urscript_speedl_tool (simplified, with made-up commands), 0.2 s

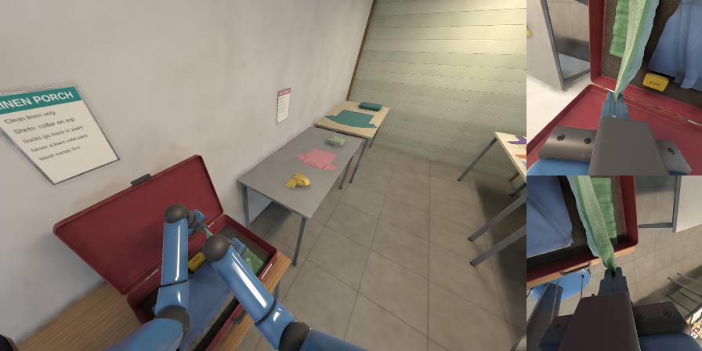R -85 692 352, 25 91 32, 56 -41 72, 6. L -279 697 499, 15 90 40, -60 40 -69, 4. Base. Head 0 38. Camera 1019, 0 62 79, 100 0 0

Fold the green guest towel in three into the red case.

right: speedl(in_tool([0.000, 0.000, 0.000, 0.00, 0.00, 0.00]), a=5)
right: rq_move(238)
left: speedl(in_tool([0.000, 0.000, 0.000, 0.00, 0.00, 0.00]), a=5)
left: rq_move(250)
set_base([0.000, 0.000, 0.00])
set_head([0.00, 0.00])
